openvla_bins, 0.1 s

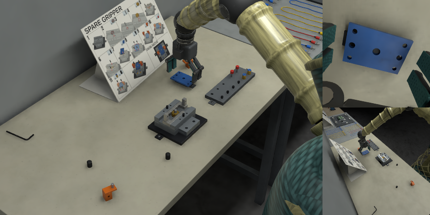R 87 -129 1950, 0 78 63, 79 39 -47, 106. Base. Camera 1164, 0 -78 -63

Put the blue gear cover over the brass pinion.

128 131 131 128 128 128 241 128 128 128
